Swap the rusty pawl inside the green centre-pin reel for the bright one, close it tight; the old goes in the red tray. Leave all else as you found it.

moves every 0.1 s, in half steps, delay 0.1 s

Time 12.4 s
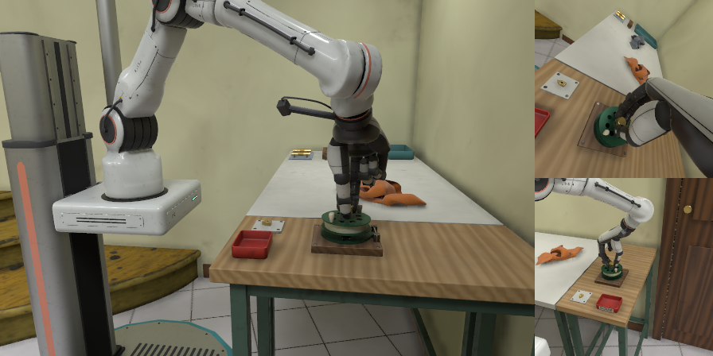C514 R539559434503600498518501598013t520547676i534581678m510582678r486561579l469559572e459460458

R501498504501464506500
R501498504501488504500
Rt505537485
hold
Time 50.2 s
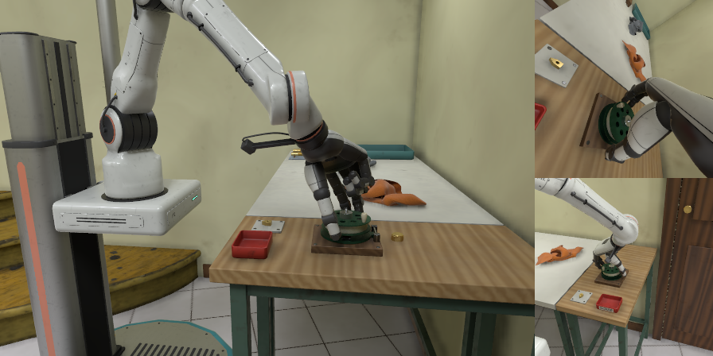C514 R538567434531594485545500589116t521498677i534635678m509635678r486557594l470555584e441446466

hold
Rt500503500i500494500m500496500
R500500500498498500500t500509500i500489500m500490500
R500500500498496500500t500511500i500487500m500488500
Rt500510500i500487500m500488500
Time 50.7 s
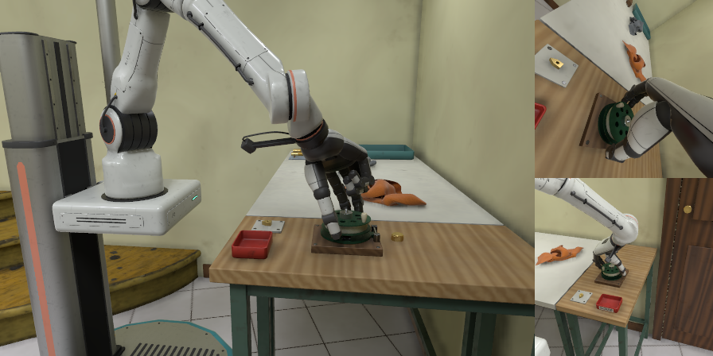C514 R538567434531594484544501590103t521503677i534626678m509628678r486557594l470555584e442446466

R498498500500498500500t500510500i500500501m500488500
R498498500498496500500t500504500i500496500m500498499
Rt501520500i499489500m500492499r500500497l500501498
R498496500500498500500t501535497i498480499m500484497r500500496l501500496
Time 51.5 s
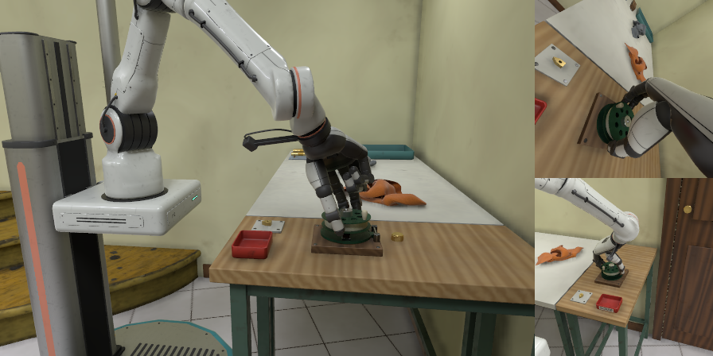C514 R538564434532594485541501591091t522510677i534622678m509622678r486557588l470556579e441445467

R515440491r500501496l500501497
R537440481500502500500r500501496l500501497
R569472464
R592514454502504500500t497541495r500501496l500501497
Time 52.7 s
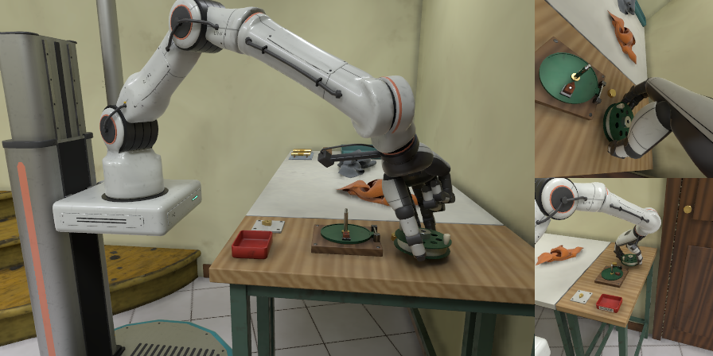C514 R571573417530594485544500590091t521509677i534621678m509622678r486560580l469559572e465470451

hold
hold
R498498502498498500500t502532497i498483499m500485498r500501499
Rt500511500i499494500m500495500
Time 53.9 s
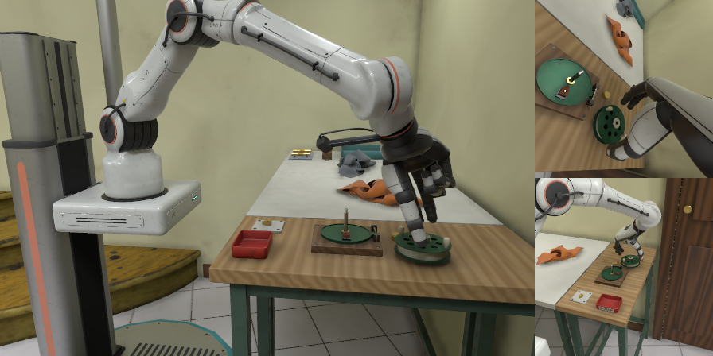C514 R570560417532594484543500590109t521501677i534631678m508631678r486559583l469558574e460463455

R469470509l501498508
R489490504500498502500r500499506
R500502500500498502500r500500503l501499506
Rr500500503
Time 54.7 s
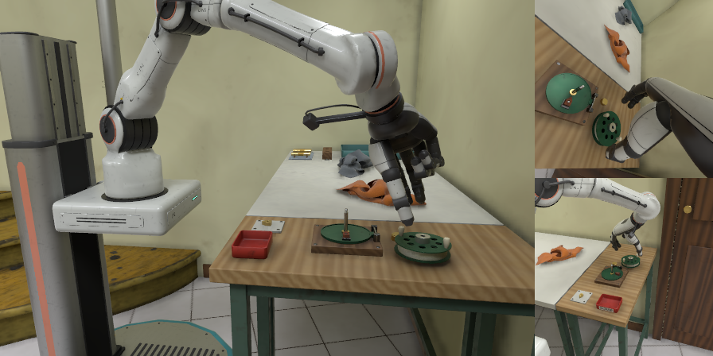C514 R565555419531594485543501590109t521498677i532636678m508620675r486557594l470555585e457460456

Rt500487499i491511499m500442443
Ri496507499m500467446
Ri497505498m501487466
Rt500499500i497502499m501498486
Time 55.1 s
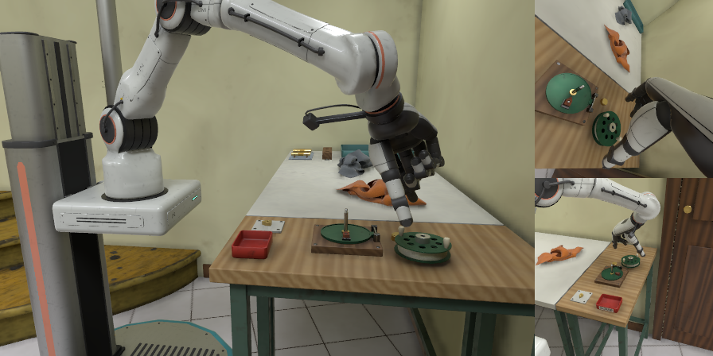C514 R565555419531594485543501590098t521485675i524646677m508562611r486557594l470555585e457460456

Rm501500494
hold
R496496503500502500500t500503501i500496501
R489496504504514499500t500509501i500489502
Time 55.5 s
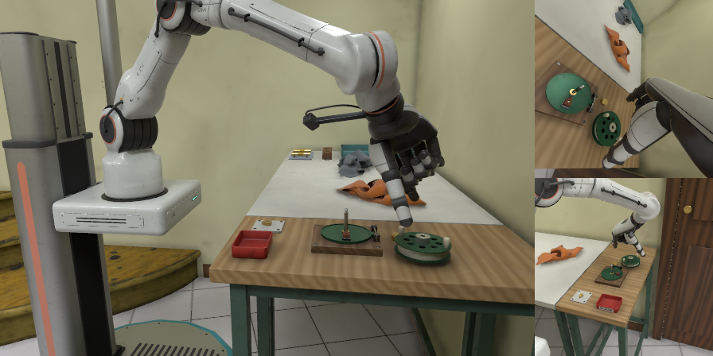C514 R565555419531594485543501590099t521485675i521647677m509562605r486557594l470555585e457459456

R479496506510526498500t500514501
R470496505514534498500t500513500i500489500
R469496507514540498500t500511500i500489500
R467496508514544500500t500512500i500489500
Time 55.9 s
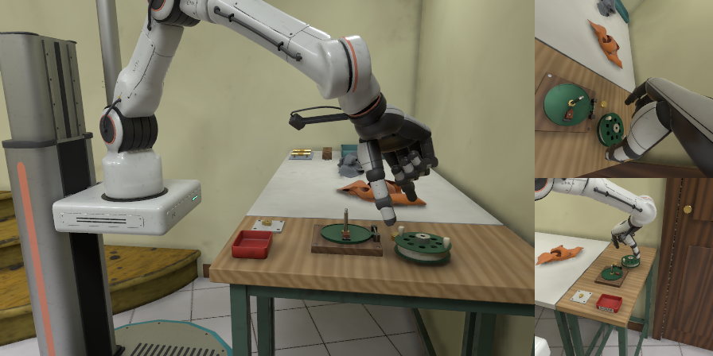C514 R560554420529595486564492576075t521501676i521631678m509562605r486557594l470555585e450453460

R465496508516546499500t500514500i500488500
R463496508516546497500t500512500i500489500
R463496510514546500500t500511500i500489500
R467496510513544504500t500509496i500488492
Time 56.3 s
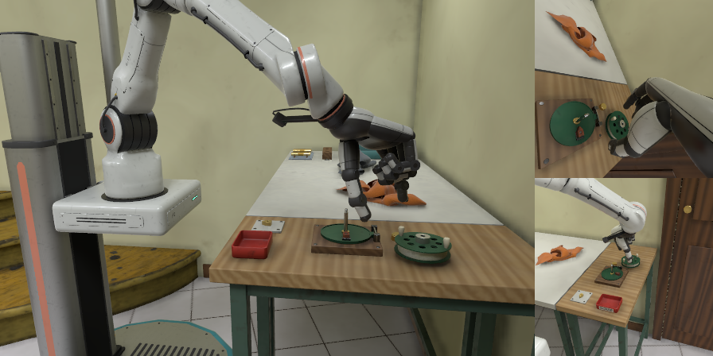C514 R552554422525596489587483547052t521516677i521617678m509562605r486557594l470555585e440445467

R471496507514542508500t500510489i500488486
R475496506512538510500t501510484i502488480
R477496506510534510500t501506487i502490486
R479498508510530510500t501503491i502490493
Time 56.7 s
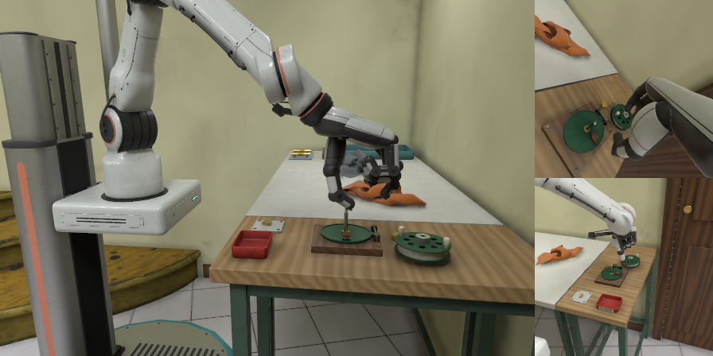C514 R546553423515599493598486517031t522529662i523600658m509562605r486557594l470555585e435441472

R481500505508528509500t501507493i501491498
R482500503506526509500t502512495
R483500505506524509500i501495500
R485502505503524508500t501507499
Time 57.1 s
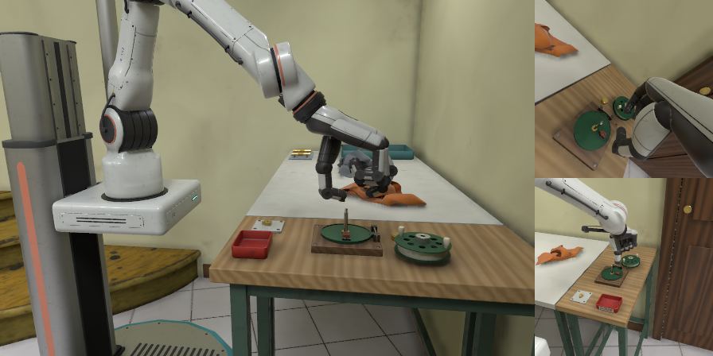C514 R542554425508600497600492496016t524540655i524592657m509562605r486557594l470555585e432440476

R485504505503522508500t500502500
R485506505503520508500
R486510502501518506500t500501500i500499500
R490524504501512506500t500499499i500498499
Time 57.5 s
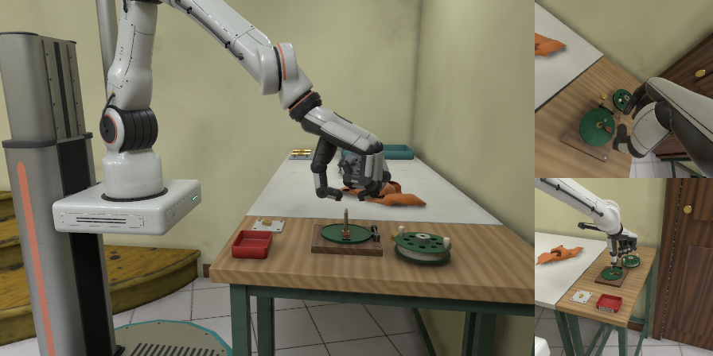C514 R539556426503600499598497479013t524542655i525590657m509562605r486557594l470555585e430439478

R494532503501508504500t501504498i501494497m500500498r500500498l500501498
R496524501t500501500i500499500m500500501r499500500l500501500
Rt500505499i500496499m500500498r500500498l500500498
Rt500500501i499503501m500500502r500500501l500500501
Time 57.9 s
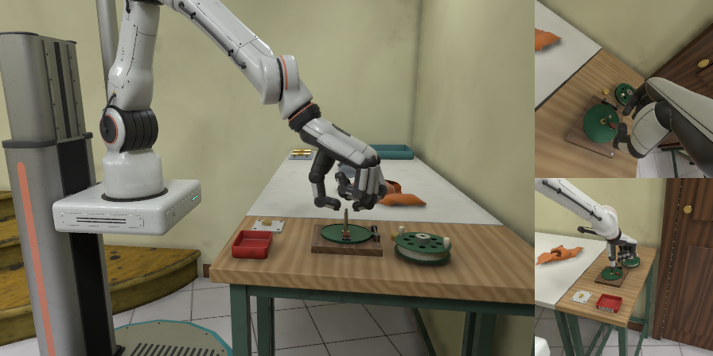C514 R538561426501600500597499476009t524544654i525587656m509562605r486557593l470556584e432439477

Rm500500501
R498502500
R500520500500502500500r500500501
R500542500500504500500
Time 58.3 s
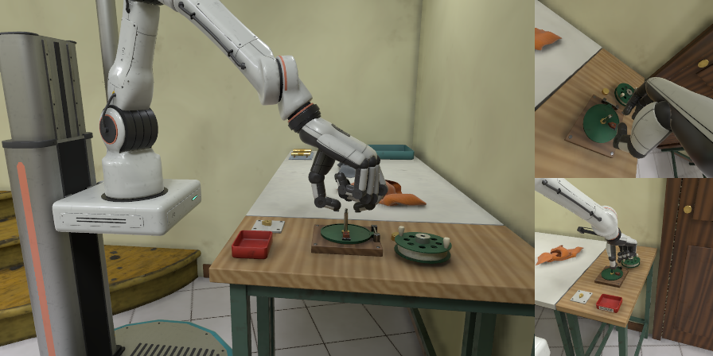C514 R538562426501600500597499475010t524544654i525589656m509562605r486557593l469556585e433440477

R498552502500504500500
R498548502500504500500
R500538500
R500526500
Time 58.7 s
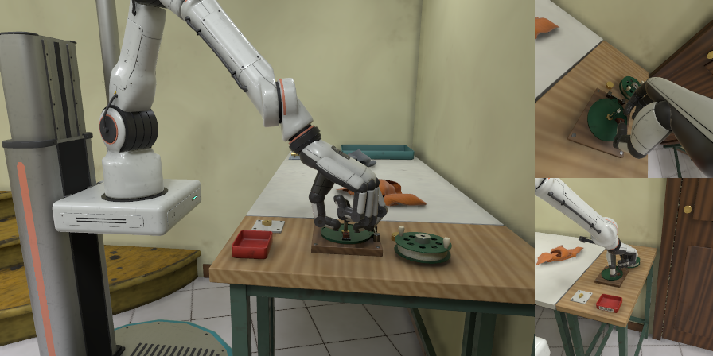C514 R538573426500600500596500473010t525544655i525589656m509562605r486557594l469556585e438442473

R498512500
hold
Ri500500501
hold
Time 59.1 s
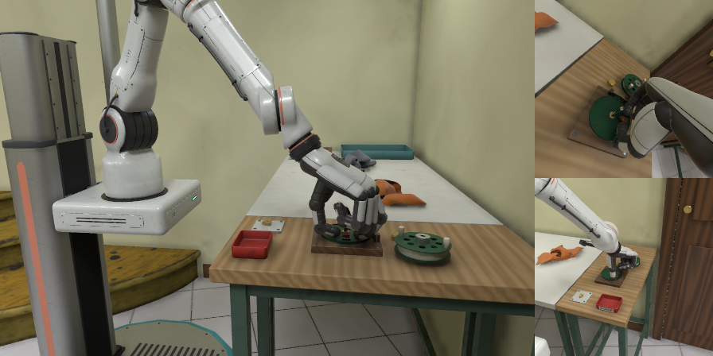C514 R538575426501600500596499473010t524544655i525589656m509562605r486557594l469556585e439443473

Rt500503500i500498501
Rt500505500i500495500
R498500500500498500500
Rt500503500i501495500
R498500500500498500500t500502500i501496500
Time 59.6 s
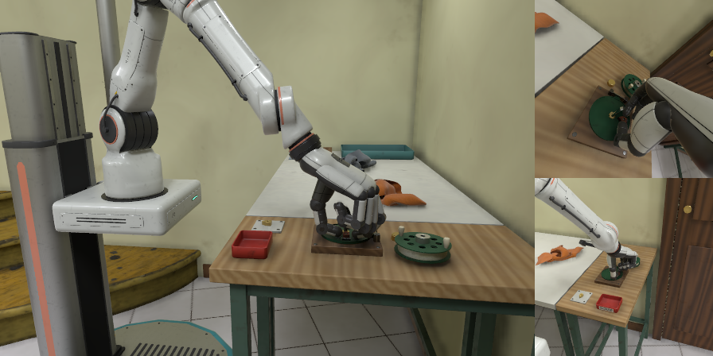C514 R538575426501600500596499474003t525549655i525585656m509562605r486557594l469556585e439443473

R498500502500498500500t500502500i501496500
R498500502500498500500t500503500i500499500
R498500500500498500500t500501499i500498499
R498500500500498500500t501506497i501493497m500500497r500500497l501500497
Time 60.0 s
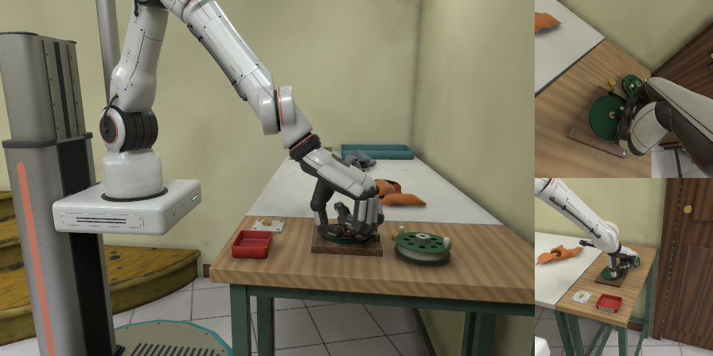C514 R538575426501600500597499475001t524550655i526582656m509562605r486557594l469556585e439443473

R498500500500498500500t501511494i502488494m500499495r500500496
R498500500500498500500t501513493i502487493r500500496l501501496
R498500502500498500500t501514493i502486493m500500495r500500496l501501496
R498498500500498500500m500500495r500500496
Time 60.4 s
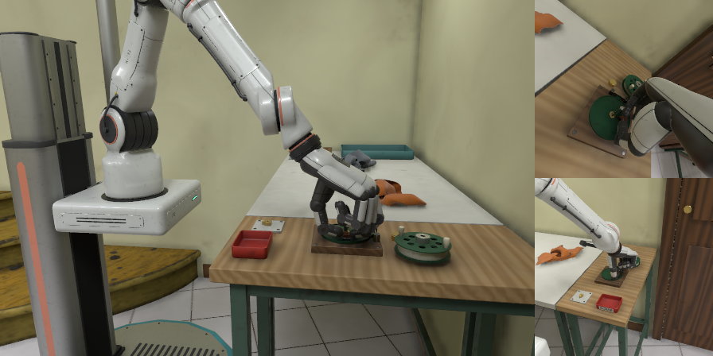C514 R538575426501600500597499477000t524550655i526582656m509561601r486557590l470556581e439443472

R498496500r500500496l501501497
R498494500t502514493m500500496r500501496l500501497
R498488500m500500496r500501496l500501497
R498484500
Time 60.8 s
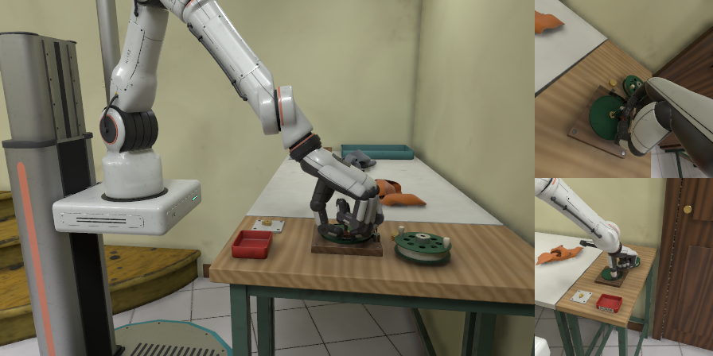C514 R538575426500600500597500477000t524550655i526582657m509561595r486558585l470558577e439443472

R498480500m500501496r499501496l500501497
R496482501500498500500i503486493l500501497
R488476500500492498500m500501497r499501497
R476468500497486496500t501513494m500502498r500502498
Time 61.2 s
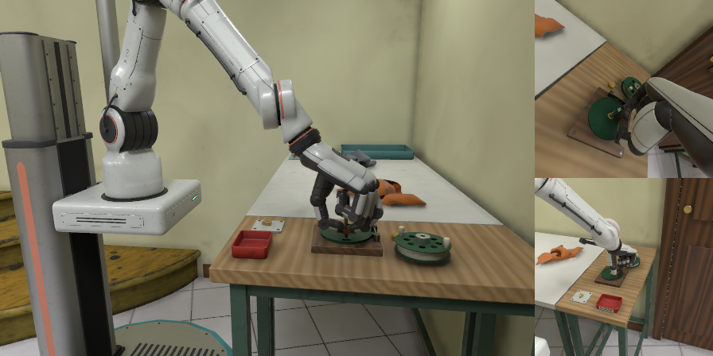C514 R538571426501600500598499479000t525552654i526580656m509562591r486558581l469559573e436441474

R459470499497476494500l500500499
R449480499497468494500
R439486498495462495500
R431490500493454493500
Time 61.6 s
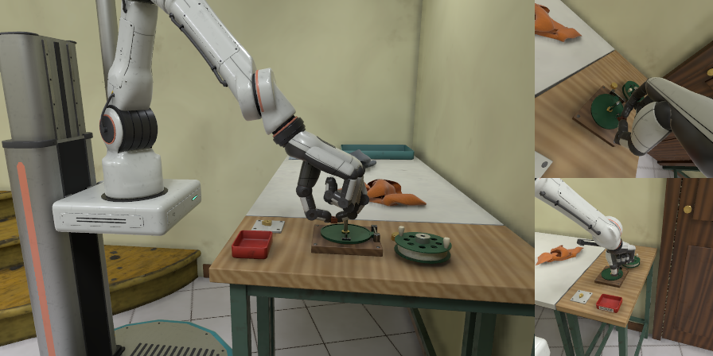C514 R529565425505600496600495499000t525552654i527580657m509564589r486560579l469559572e428439476

R418492498491446493500
R408494497489440498500
R396494499483434505500
R392496498478430512500
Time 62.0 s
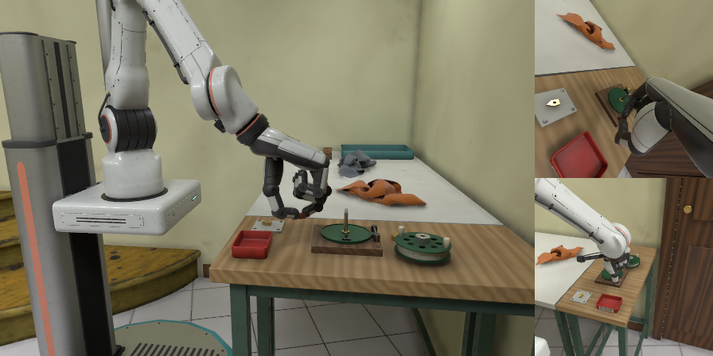C514 R510563425513599489591492541000t525552654i527580657m509564589r486560579l469559572e421437477

R398496499478434514500
R417498500480446516500
R451500500490470512500
R484500499499490508500
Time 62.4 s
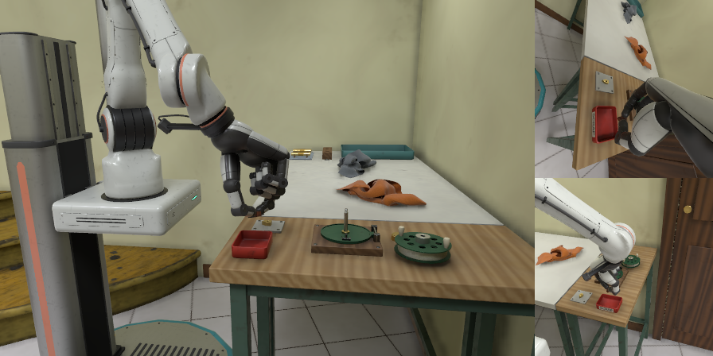C514 R491562425514596477565509576000t525552654i527580657m509564589r486560579l469559572e417436480

R498500498
hold
hold
R498500500500502502500
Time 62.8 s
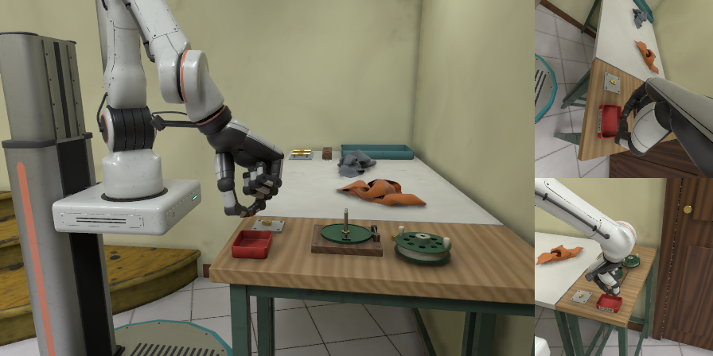C514 R490562424512597478563510577000t525552654i527580657m509564589r486560579l469559572e418436479

R496510499
R487526496500502500500
R483540493500504500500
R483546493
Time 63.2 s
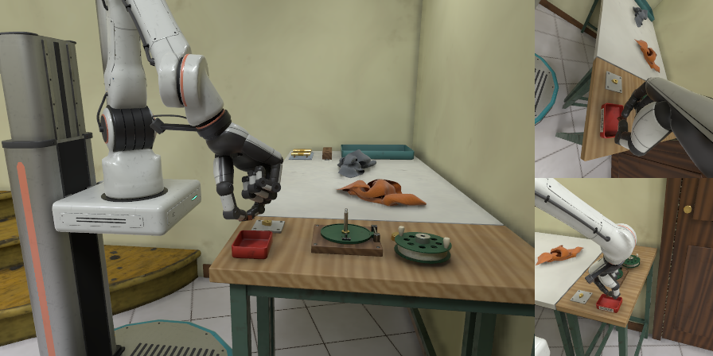C514 R488566424511597478564510576000t525552654i527580657m509564589r486560579l469559572e419437477

R489544496498502500500
R494536499
R498522500
Rt504513494r499501500
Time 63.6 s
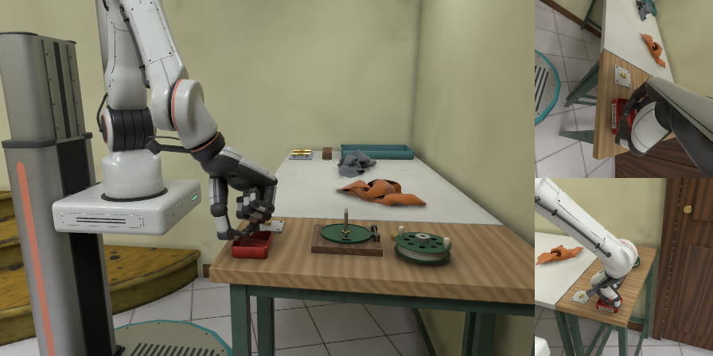C514 R486575423510597478565511575000t523552653i527580657m509564589r486560579l469559572e421438473

hold
hold
Rt502506498i500493496
Rt499500500i500499500r501500500
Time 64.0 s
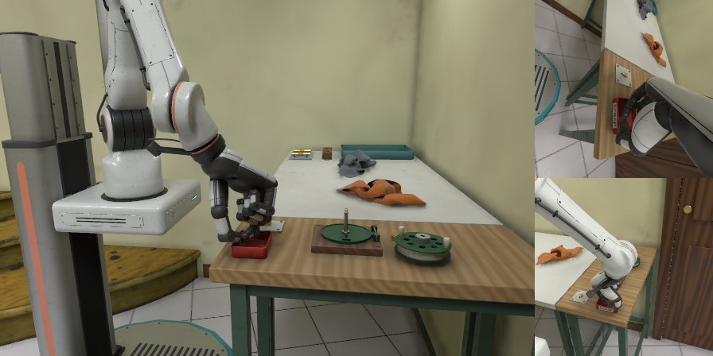C514 R486575423510597477565511575000t523552653i527580657m509564589r485561579l469559572e421438473

R498504502t500499500i500501500
R498502500t501498500i501502500
R498500500t501497500i500502499
R498494500t501496501i500502500
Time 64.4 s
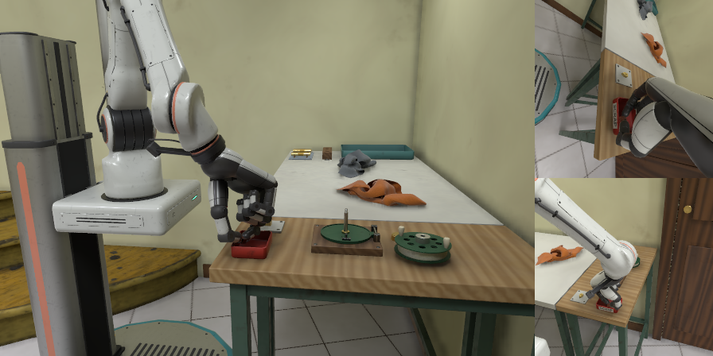C514 R486575423510597477565511575002t522550653i527583657m509564589r486561579l469559572e421438473

R498476500t501495501i500503500
R501454506502498498500t501497501i500504500m500499504r499499502l500499502
R509442531503488493500t501499501i499503500m500499508r499498506l501496504
R518444560503476491500m500499508l501497507
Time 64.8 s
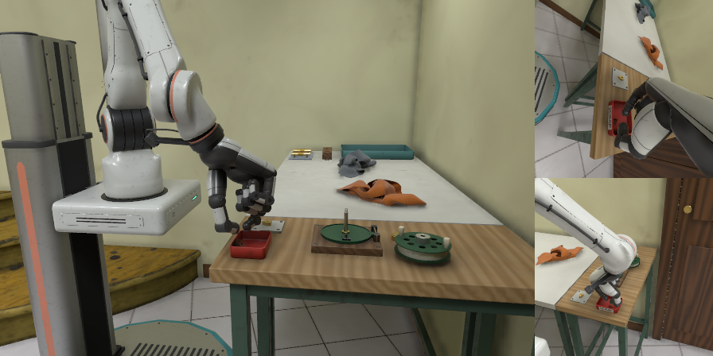C514 R487567426513597479562509578008t523546654i526587657m509563593r486559582l469558574e418436478

R527458585505466491500t501501501i499500500m500500509r500498509l501499504
R531474596508462497500m499499508r500500506l501500503
R535486599515460516500t501500500m499499507r500501505l500501505
R540496595520462533500r500500503
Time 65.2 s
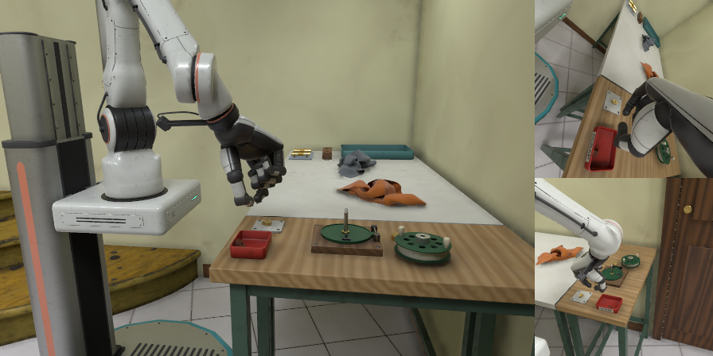C514 R494560446517598488539505592006t524547655i525587657m509562603r486558590l469556580e417436483

R535518573520470533500m500500502r500500503l500500502
R523538549516480524500r500499502l501500502
R508528523l501499501
R501510508504498501500r500499501
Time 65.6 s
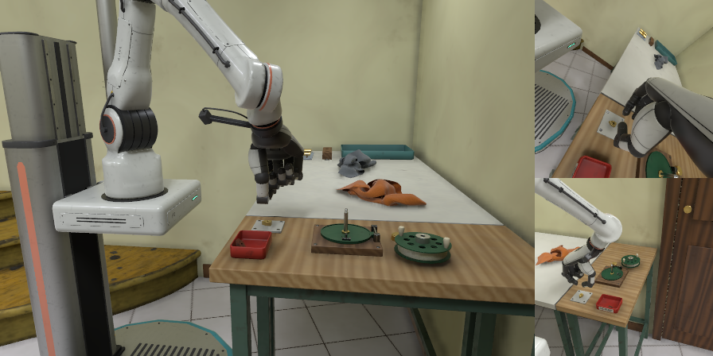C514 R499566458500600499523501597007t524546654i525587657m509562605r486558593l469556584e431439476

Rl501499501
hold
R498502500t500498500i499502500
R500514500500504500500
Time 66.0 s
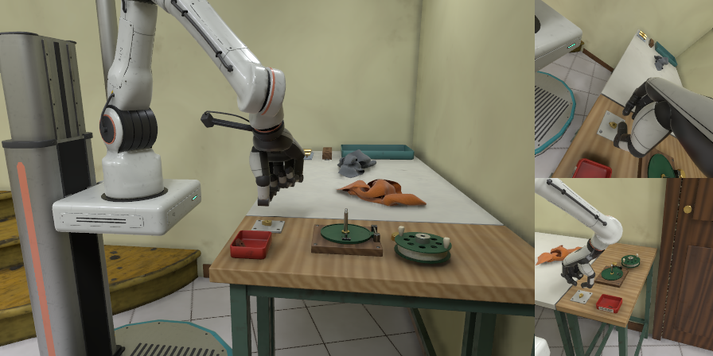C514 R499566458501600500523500597007t524546654i525587657m509562605r486557594l470555584e431439476

R502528500500508500500
R502538502500510500500
R500542502500510500500
R500538500500506498500
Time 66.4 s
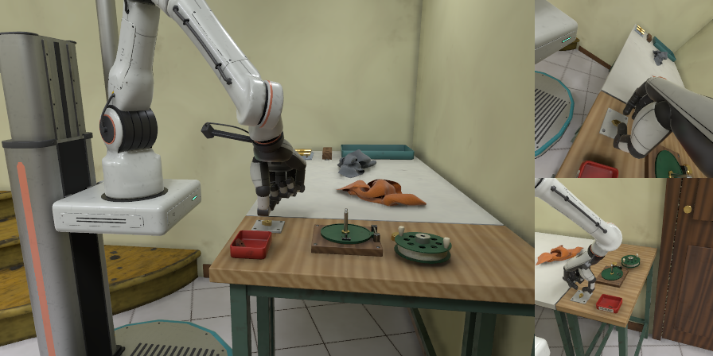C514 R500574458500600500530500595009t524545655i525589657m509562605r486557594l470555584e434441473

R500532500500504498500
R498524500
R498516500
R498508500
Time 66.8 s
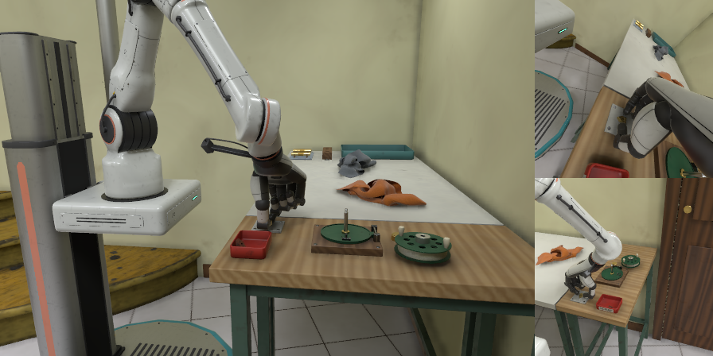C514 R500580458500600500532500595009t524545654i525589656m509562605r486557594l470555584e437442470

hold
hold
Rt500506500i500497501
R498504498498498500500
R498504498498496500500i500496501
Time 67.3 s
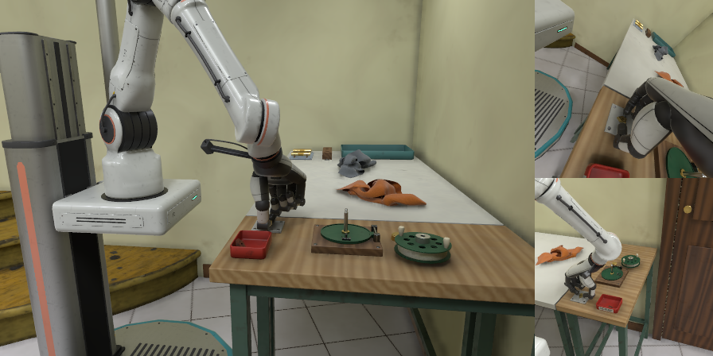C514 R500580458501600500532500595006t524547654i525588655m509562605r486557594l470555584e437442471

Ri500497501
R498504500500498500500t500502500i500497501
R498504500500498500500i500497501
R498504498500496500500t500503500i500497501
